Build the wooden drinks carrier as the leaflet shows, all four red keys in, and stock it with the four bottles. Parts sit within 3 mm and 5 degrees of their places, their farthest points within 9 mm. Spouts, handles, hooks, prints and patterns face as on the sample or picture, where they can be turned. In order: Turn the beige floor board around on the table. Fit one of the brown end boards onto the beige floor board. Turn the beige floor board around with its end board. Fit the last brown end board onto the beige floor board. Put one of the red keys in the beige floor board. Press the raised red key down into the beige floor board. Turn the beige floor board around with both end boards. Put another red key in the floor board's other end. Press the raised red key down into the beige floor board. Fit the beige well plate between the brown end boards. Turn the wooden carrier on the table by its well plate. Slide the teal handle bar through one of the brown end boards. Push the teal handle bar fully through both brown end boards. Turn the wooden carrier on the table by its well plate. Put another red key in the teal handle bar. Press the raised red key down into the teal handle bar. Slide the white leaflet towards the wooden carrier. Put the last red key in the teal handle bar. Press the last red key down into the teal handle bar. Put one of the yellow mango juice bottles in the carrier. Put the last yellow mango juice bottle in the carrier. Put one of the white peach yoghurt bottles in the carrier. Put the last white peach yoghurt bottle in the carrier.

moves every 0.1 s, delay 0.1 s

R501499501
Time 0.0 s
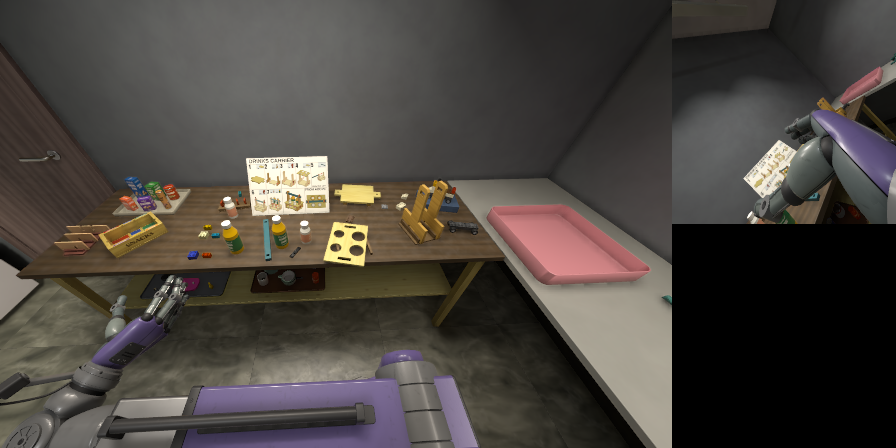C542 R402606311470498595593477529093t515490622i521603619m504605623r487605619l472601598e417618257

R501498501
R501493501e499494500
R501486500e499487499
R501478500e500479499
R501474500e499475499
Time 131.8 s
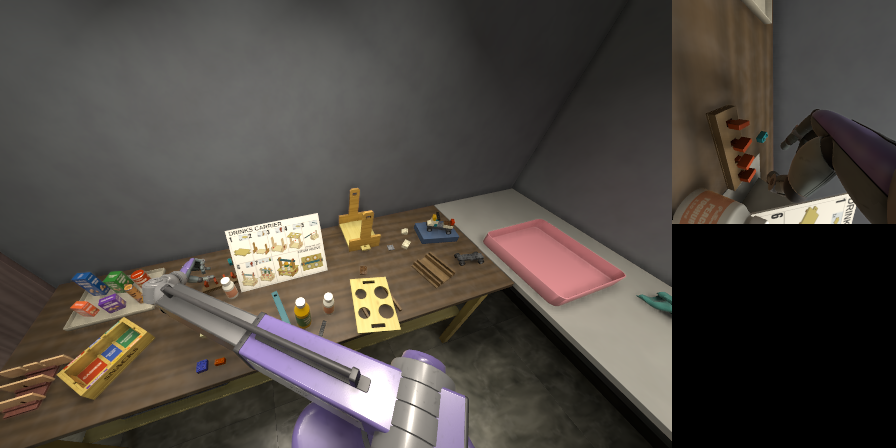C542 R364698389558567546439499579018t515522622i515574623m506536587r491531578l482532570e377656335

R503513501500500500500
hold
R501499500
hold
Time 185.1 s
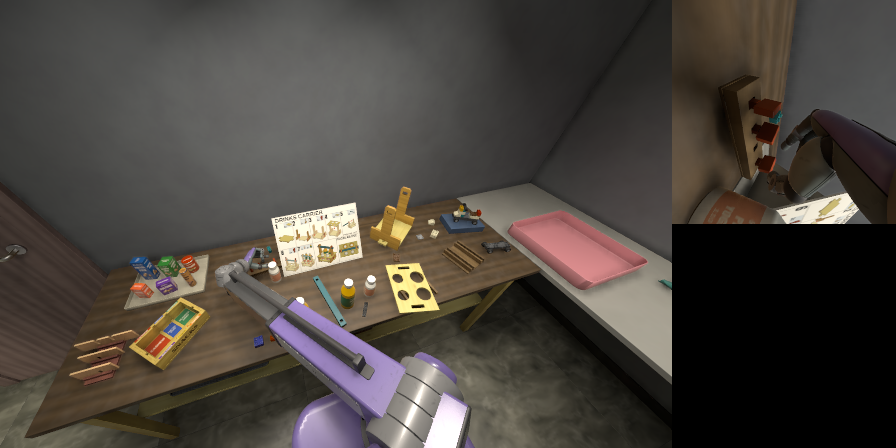C542 R421711419577553536458499591018t515522622i515573623m506537587r491531579l482532570e414673361

R512507505t500504500i500497500
R510504504t501509498i501493499m500499499r500500498l501500500
R506502502t500501500i500501500m500499500r500500499
Rt500500501i500500501
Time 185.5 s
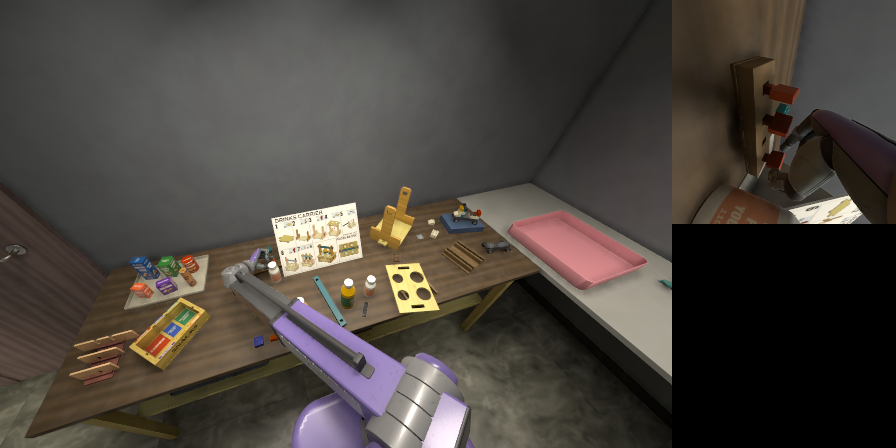C542 R425714421578551537457499590010t515527621i516569622m506536586r491531578l482532570e418677363

Rt500507498i500494499m500500499r500500499
Rt502519494i503481496m500498496r500499496l501500497
Rt500501500i500499500m500500501r499500500l500501501
Rt500505499i500495499m500500501r500500499l500500501
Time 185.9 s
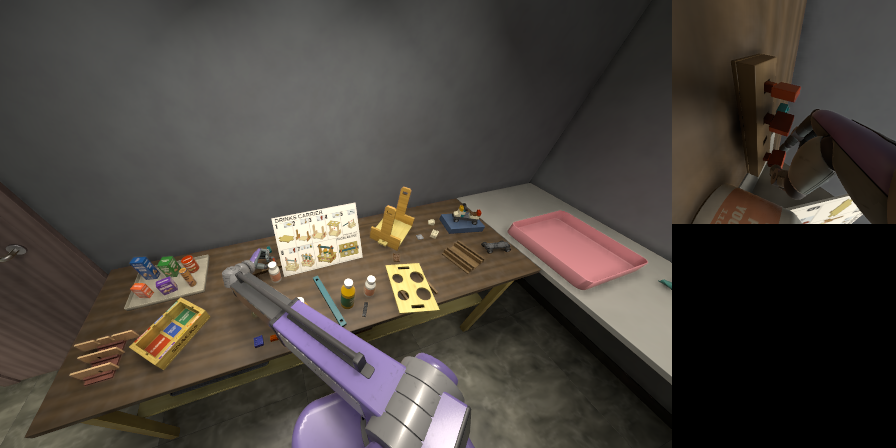C542 R425714421578551537457499590005t515530621i516566622m506535584r491531577l482532568e418677363

Rt502518494i502480495m500500498r500499497l501500499
Rt504531485i505467487m500498496l502499496
Rt504532484i506467487m500498496r500499496
Rt504533484i506466487m500498496r500499496l502499496
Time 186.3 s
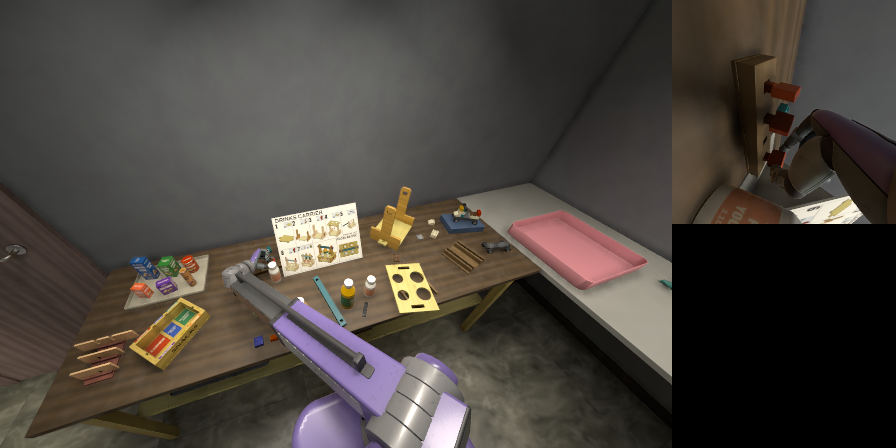C542 R425714421578551537457499590004t515531621i516565622m506534583r491530575l483531566e418677363

Rt504532484m500499496r500499496l501499496
R501497500i506466486m500499496r500499496
R500493499m500499496r500499496l501500496
R500489499m500499496r500499496
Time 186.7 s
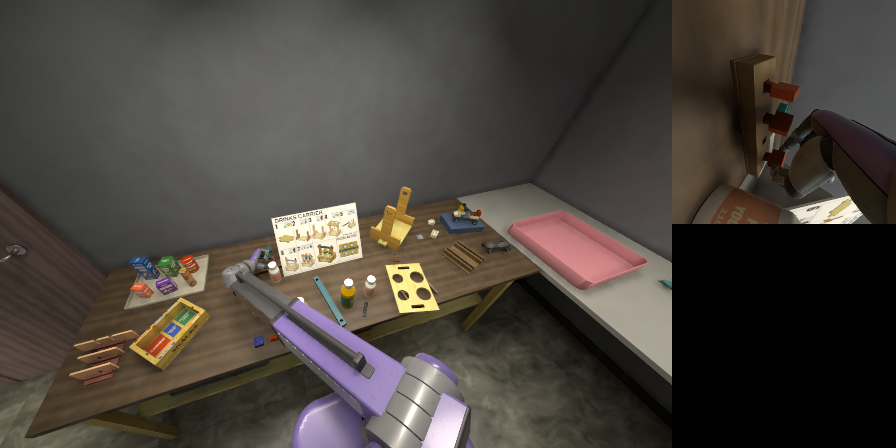C542 R425714421578551537457499590003t515531621i515565623m506533578r492529571l483530562e418677363

R499488499t505532484m500499496r500499496l501500497
R500484499m500499496r500500496
R500477499
R501472499m500500497r500500497l500501499
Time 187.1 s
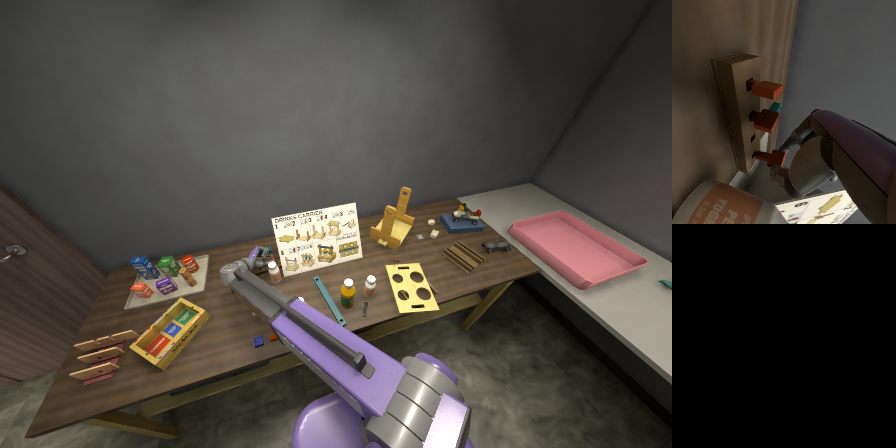C542 R424709421578551537457499590002t515531621i515565622m507532574r492528567l484530558e418673363

R501472499
R501478500
Rm500501498r500501497
R501496500
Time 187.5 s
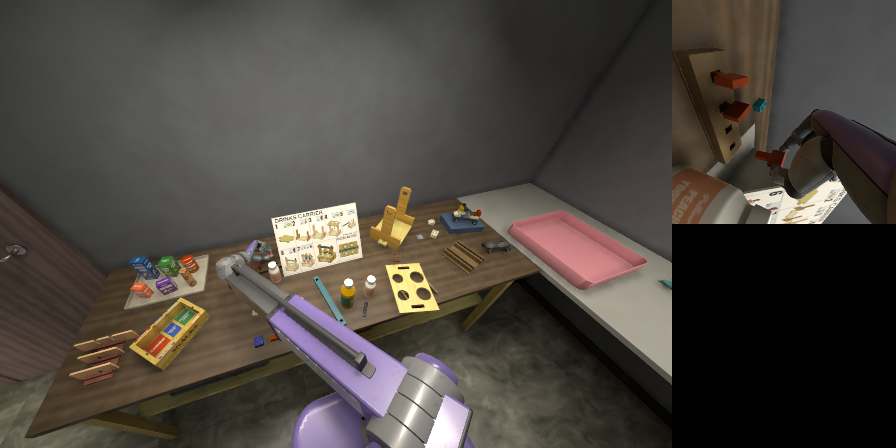C542 R424700421578551537457499590002t516531621i515565622m507532571r492528565l483531557e418664362

hold
hold
R501486499
R501471499
R502455499
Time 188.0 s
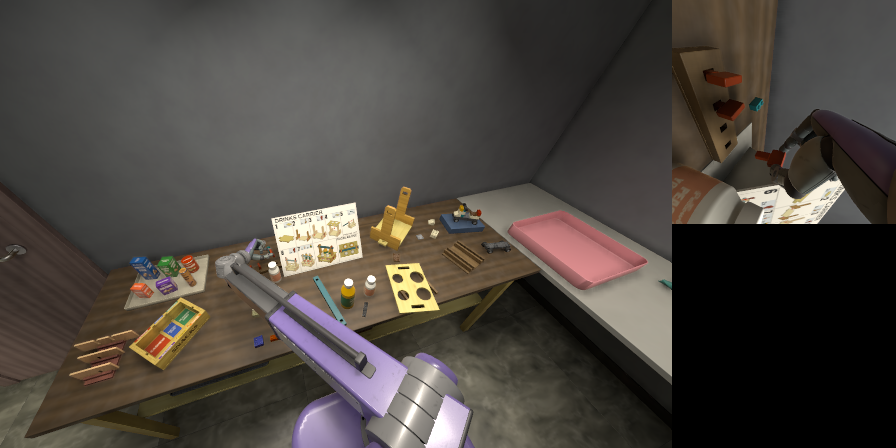C542 R424696421578551537457499590003t516531621i515565622m507533570r492529564l483531557e418663362

R502446500
R503440500
R503439500
R505440499
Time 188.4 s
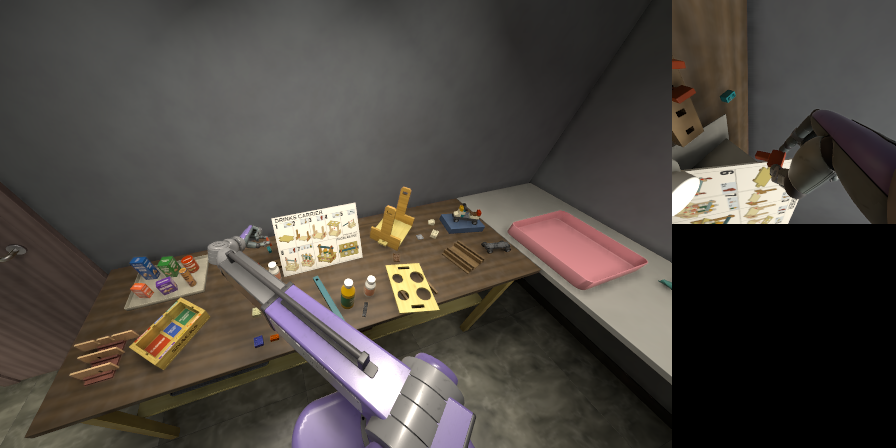C542 R425676421577552537457499590003t516531621i515565622m507533570r492529564l483531557e419646362

R506440499
R509439500500499500500
R511439501
R515440501500498500500
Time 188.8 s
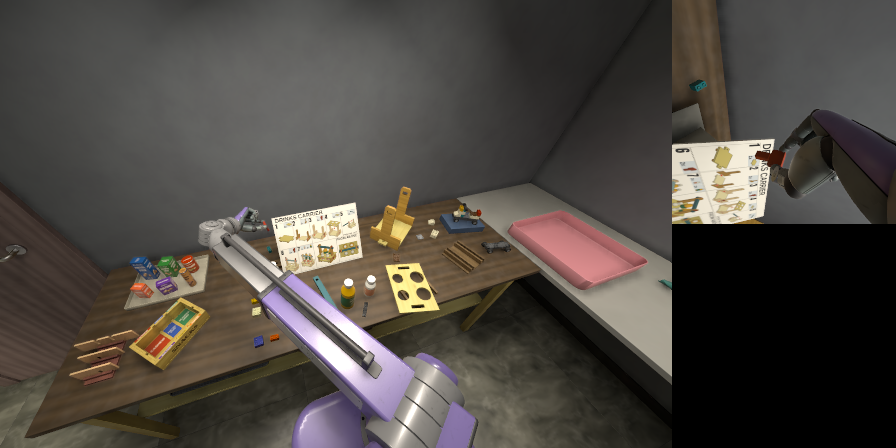C542 R427652421577552537456500590003t516531621i515565622m507533570r492529564l483531557e421625362

R518441501500498500500
R523443501500497500500
R527445501500497500500
R534450501500496501500
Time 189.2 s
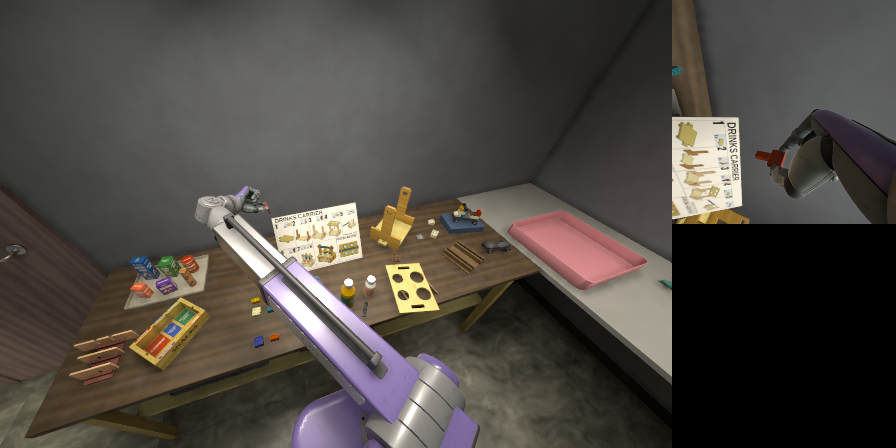C542 R434630422575552540453500589003t516531621i515565622m507533570r492529564l483531557e428606361

R541455502500495501500
R549465503500494501500
R555475504499494501500
R559488505499494501500
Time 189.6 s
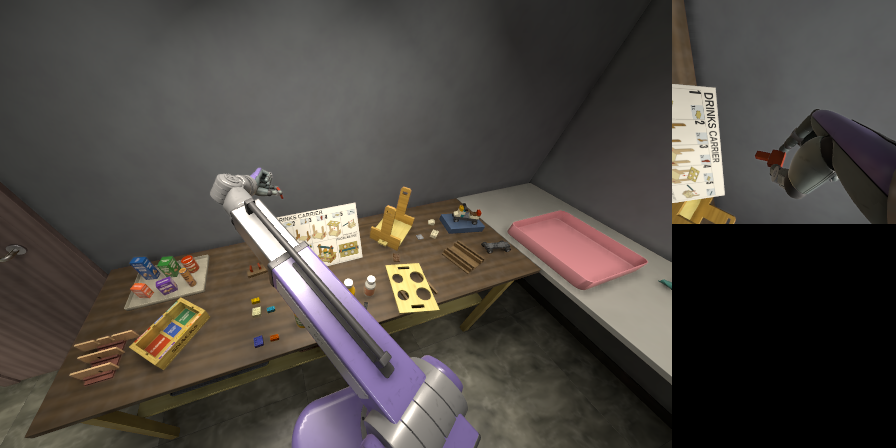C542 R450614423571554545447500585003t516531621i515565622m507533570r492529564l483531557e444591360

R561498505499493502500
R560509505499493502500
R559515505499493502500
R557522506499493501500
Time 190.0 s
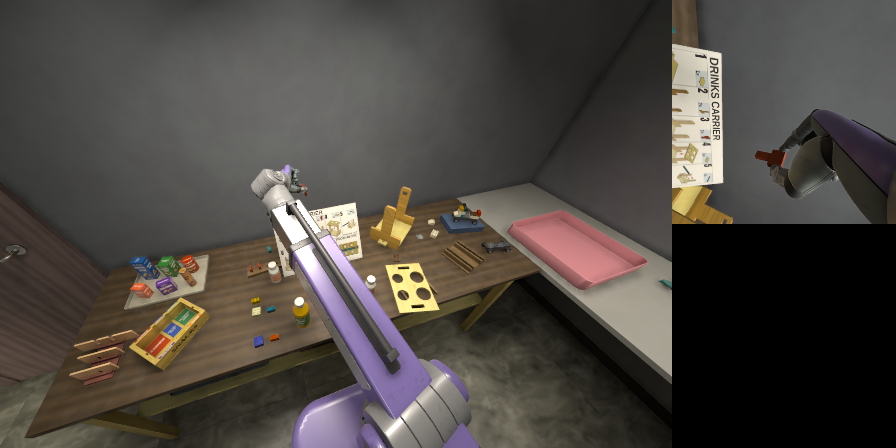C542 R473614425566556550439500580003t516531621i515565622m507533570r492529564l483531557e469589359

R556526506499493501500
R554531506499494502500
R551532506499495502500
R549534508499495502500
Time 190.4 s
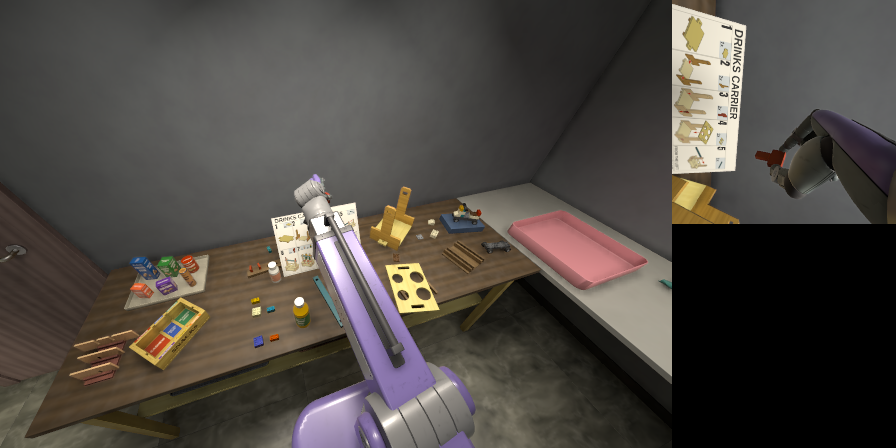C542 R494625427560558555432499574003t516531621i515565622m507533570r492529564l483531557e491597358

R548535510499494501500
R547537512499494501500
R546539512499495501500
R544541510499495502500
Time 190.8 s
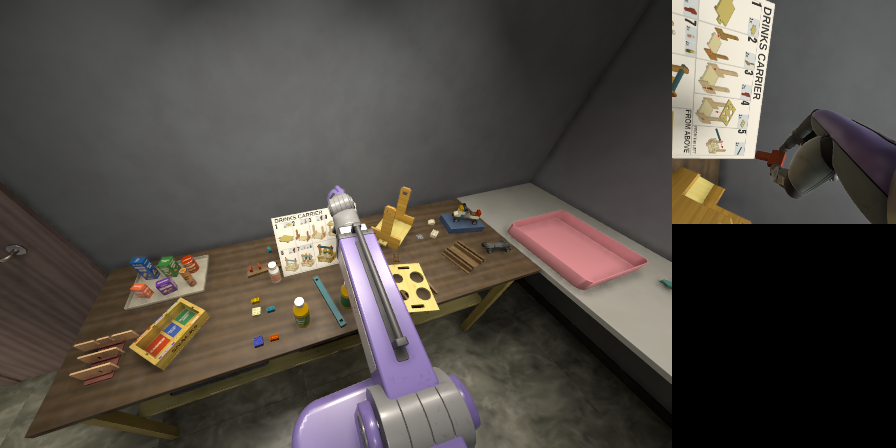C542 R512640431554560559427499568003t516531621i515565622m507533570r492529564l483531557e510608360

R542541508499495502500
R542542506499496501500
R542543505499496501500
R540544504499496501500
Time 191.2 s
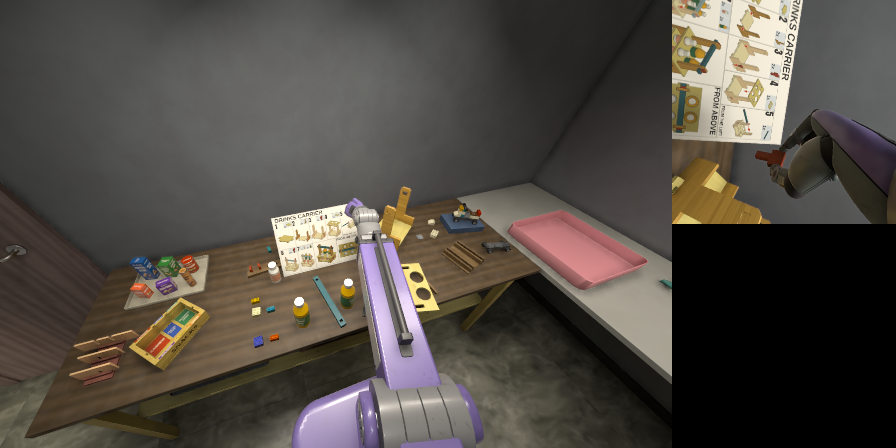C542 R528657435549562561423499564003t516531621i515565622m507533570r492529564l483531557e526621363

R538545506500496501500
R537546509500496501500
R536547511499496501500
R533547513499497501500
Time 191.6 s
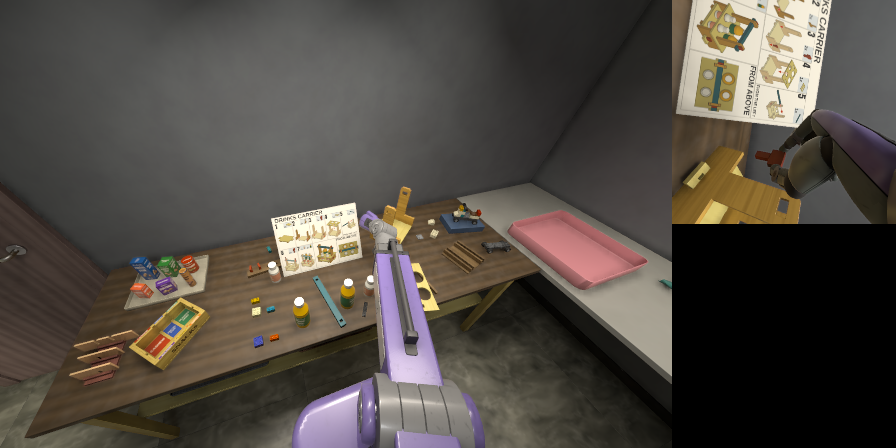C542 R543675438545563564420497559003t516531621i515565622m507533570r492529564l483531557e540636366

R531547515499497500500
R528546518
R524543521
R519534521
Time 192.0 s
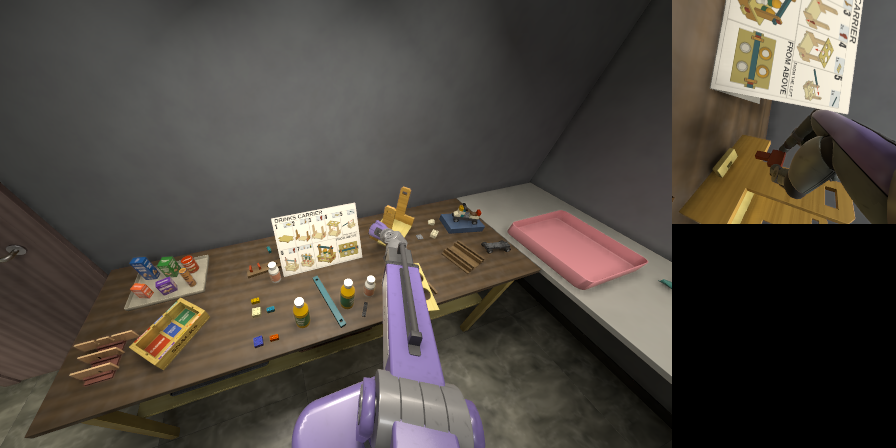C542 R555693444543563565418498557003t516531621i515565622m507533570r492529564l483531557e552651373

R515525520
R513518517
R511514515
R506508509
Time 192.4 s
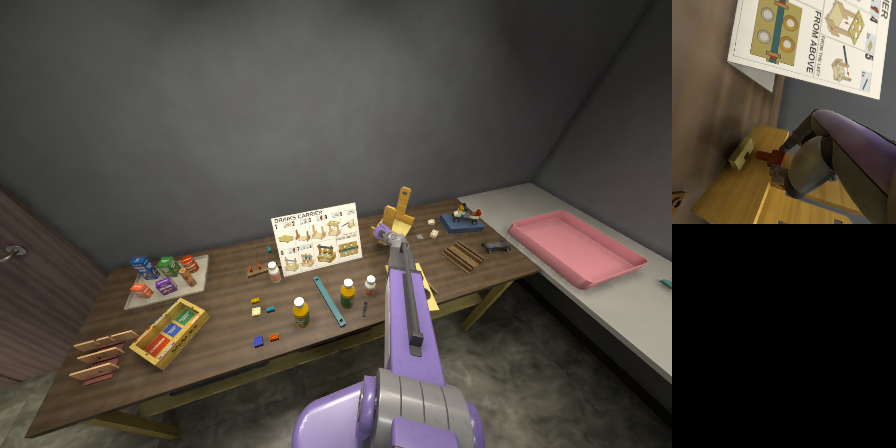C542 R561703452543563564418498557003t516531621i515565622m507533570r492529564l483531557e558661381

R502503503
hold
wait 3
R499500499
hold
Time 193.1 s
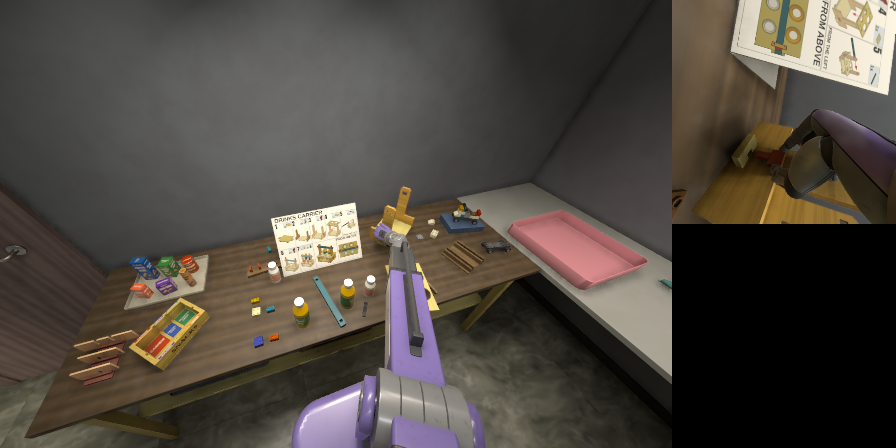C542 R562705453543563564418498557003t516531621i515565622m507533570r492529564l483531557e559663384

hold
hold
R501502500501498503500
R502504500503498506500
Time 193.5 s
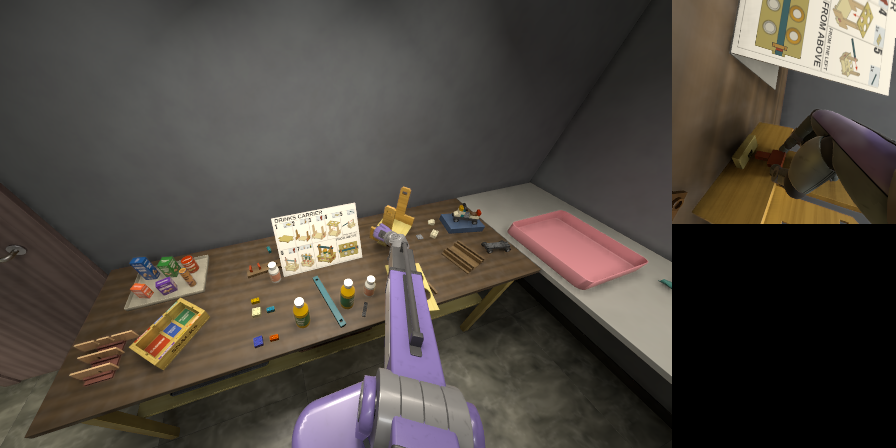C542 R562705453543563565418498556003t516531621i515565622m507533570r492529564l483531557e559663384

R503505500503498506500
R502504500502499504500t503532483
R501504500
R501504500
